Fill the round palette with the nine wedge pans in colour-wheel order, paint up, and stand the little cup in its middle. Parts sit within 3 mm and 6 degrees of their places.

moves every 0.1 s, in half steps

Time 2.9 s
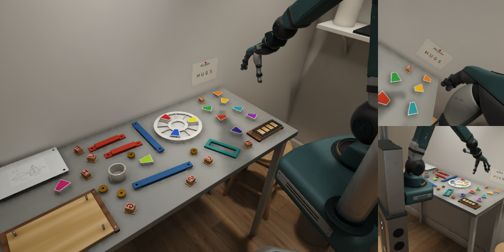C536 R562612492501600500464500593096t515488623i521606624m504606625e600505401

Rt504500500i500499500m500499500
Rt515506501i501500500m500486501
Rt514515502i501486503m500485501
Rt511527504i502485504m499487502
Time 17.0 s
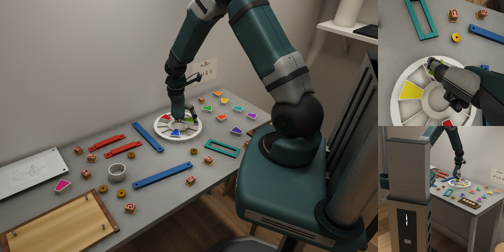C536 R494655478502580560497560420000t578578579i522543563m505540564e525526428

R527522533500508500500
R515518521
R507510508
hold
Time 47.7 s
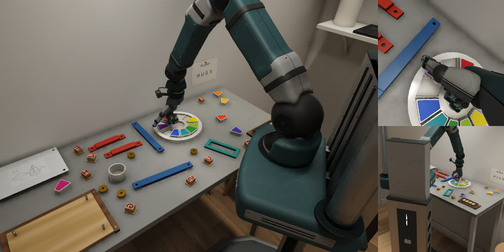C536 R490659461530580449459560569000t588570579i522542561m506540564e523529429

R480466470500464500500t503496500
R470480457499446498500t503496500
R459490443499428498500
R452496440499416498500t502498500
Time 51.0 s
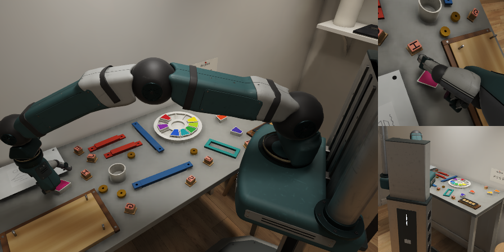C536 R392657384446580526572560466000t592565579i522542561m506540564e481565379

R493516504
R486532509
R486542509
R491536505
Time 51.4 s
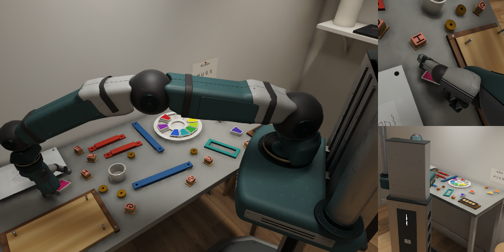C536 R390663385446580526572560465000t592565579i522542561m506540564e480572380

R496528501
R498520501
R500514500
R500508500
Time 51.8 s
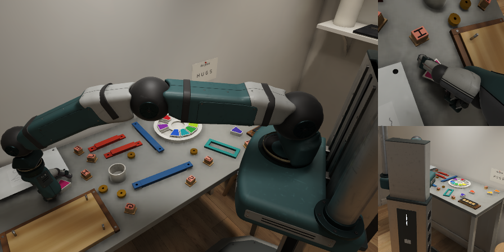C536 R390667385446580526572560465000t592565579i522542561m506540564e479577380

hold
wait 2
Rt490507502
hold
Rt490507502
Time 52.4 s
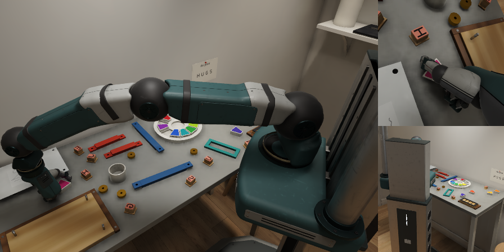C536 R390667385446580526572560465000t586570580i522542561m506540564e479577380

Rt490507501
Rt490507500
Rt491507499
Rt491507498
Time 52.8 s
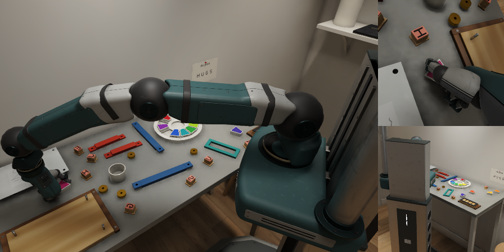C536 R390667385446580526572560466000t579575580i523542561m506540564e479577380

Rt491507498
Rt491506499
Rt492504500
hold
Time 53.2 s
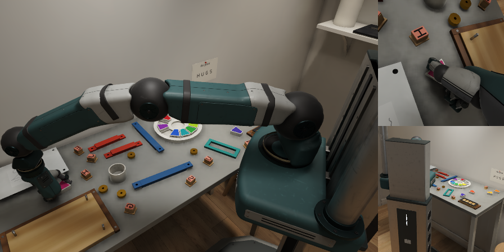C536 R390667385446580526572560466000t577578578i523542561m506540564e479577380

hold
R501478502
R503456501
R509442508500506500500
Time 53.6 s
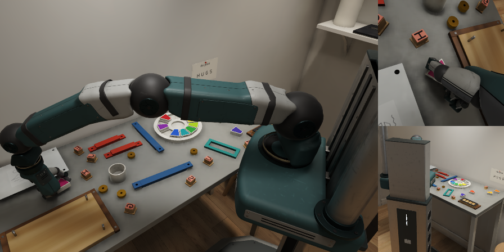C536 R390663385446580526572560465000t577578578i523542561m506540564e479573380

R517444516500516500500
R533456532500534500500
R552472547500552500500
R571488560500568500500
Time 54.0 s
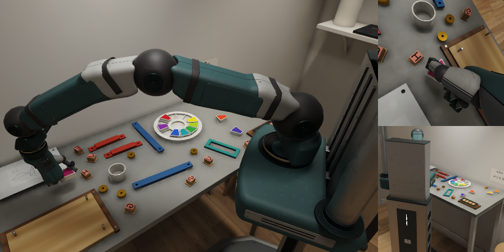C536 R395654390450580535565561454000t577578578i523542561m506540564e483559382

R582496569500578500500
R588498569499584498500
R588498567499586498500
R587500563499586498500
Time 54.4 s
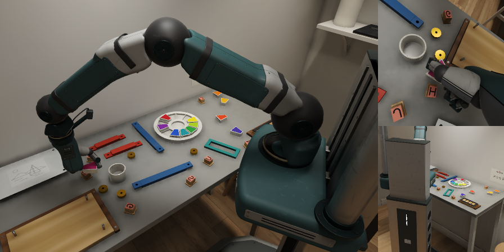C536 R415653406481580557524560424000t577578578i523542561m506540564e489546389

R585500559499586498500
R584500556499588498500
R584500554500588500500
R581500552500590500500
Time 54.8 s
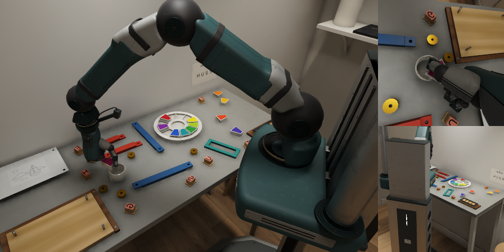C536 R432654417513580559482560422000t577578578i523542561m506540564e495538396

R576500550500590500500
R573500546499590498500
R571500545499590498500
R567500546500590500500
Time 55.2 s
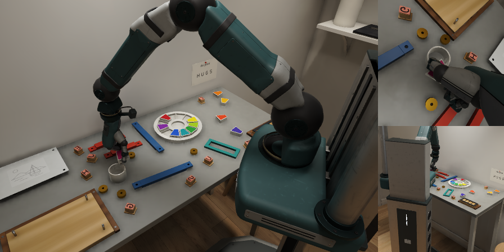C536 R449654426546580539439560449000t577578578i523542561m506540564e502532404

R563498548500592500500
R560500546500592500500
R557500547500592500500
R553500550500594500500
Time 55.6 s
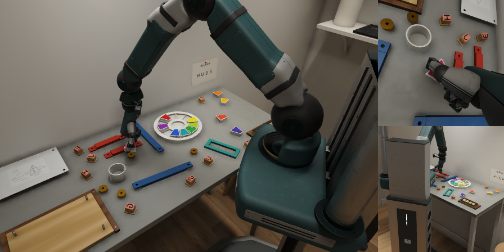C536 R464654436560580498420560504000t577578578i523542561m506540564e508529411

R550498554500594500500
R547498557500594500500
R546500559500594500500
R544500562500594500500
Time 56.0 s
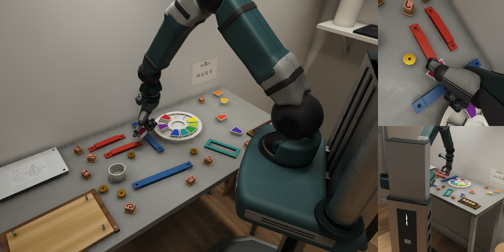C536 R474654446545580460440560553000t577578578i523542561m506540564e515527419

R543500564500592500500
R540502563500586500500
R535508560500578500500
R530516549500564500500
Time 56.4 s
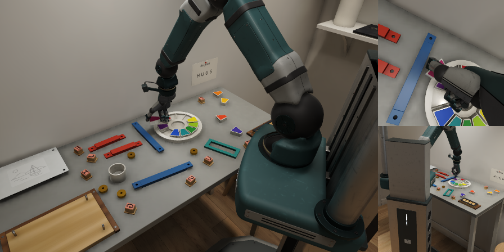C536 R481654458513580441482560578000t577578578i523542561m506540564e522527426

R523522539500548500500
R514522525500530500500
R509518516500518500500
R504510507
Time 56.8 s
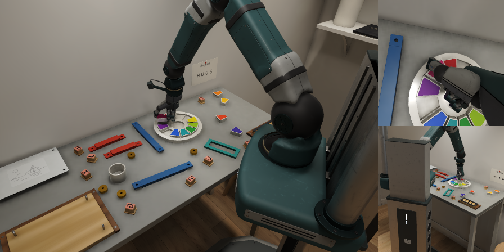C536 R484658464498580440503560580000t577578578i523542561m506540564e523530430

R501504502503502501500
hold
hold
R499508498500502500500
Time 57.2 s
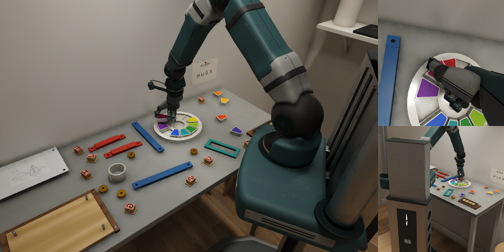C536 R484659464497580440504560580000t577578578i523542561m506540564e523530430

R497516497
R497518497500502500500
R497516499
R500514500
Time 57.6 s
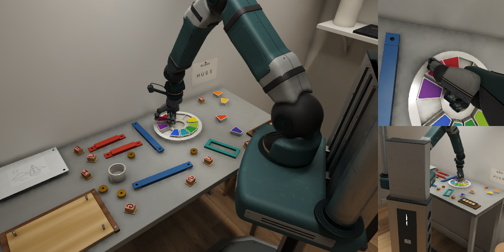C536 R483662464496580440505560580000t577578578i523542561m506540564e522532431

R500512500
R500508500
R500506500
R500504500
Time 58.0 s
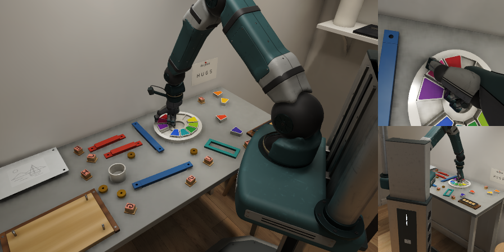C536 R483664464496580440505560580000t577578578i523542561m506540564e521533432

hold
hold
hold
Rt508493502
Rt509492502
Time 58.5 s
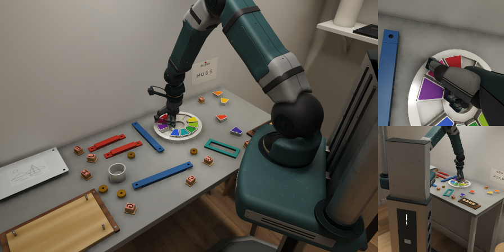C536 R483665464496580440505560580000t577578578i523542561m506540564e521533432

Rt509492501
Rt509492500
Rt508491500
Rt508491500
